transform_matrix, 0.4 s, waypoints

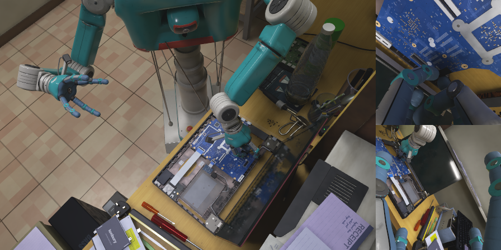R 433 -288 260, 43 90 -7, 88 -41 24, 126, tips 0 -73 123, 72 0 123, 0 72 123, -72 0 123. L 572 153 36, 30 31 -90, -63 -65 -43, 0, tips 0 -23 85, 8 0 123, 0 -36 123, -8 0 123. Camera 891 16 870, -47 -5 -88, 9 99 -10
right matrix: -0.186 0.882 0.432 0.433 0.165 -0.405 0.899 -0.288 0.969 0.239 -0.071 0.260; gripper: 0.126; thumb: 0.000 -0.073 0.123; index: 0.072 0.000 0.123; middle: 0.000 0.072 0.123; ring: -0.072 0.000 0.123
left matrix: 0.720 -0.626 0.301 0.572 -0.694 -0.651 0.306 0.153 0.004 -0.429 -0.903 0.036; gripper: 0.000; thumb: 0.000 -0.023 0.085; index: 0.008 0.000 0.123; middle: 0.000 -0.036 0.123; ring: -0.008 0.000 0.123

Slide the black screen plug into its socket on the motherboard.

right matrix: -0.187 0.882 0.432 0.432 0.165 -0.406 0.899 -0.288 0.968 0.240 -0.070 0.260
left matrix: 0.711 -0.634 0.303 0.596 -0.703 -0.644 0.303 0.149 0.003 -0.429 -0.904 0.038; thumb: 0.000 -0.023 0.084; index: 0.000 0.000 0.119; ring: 0.001 0.000 0.118
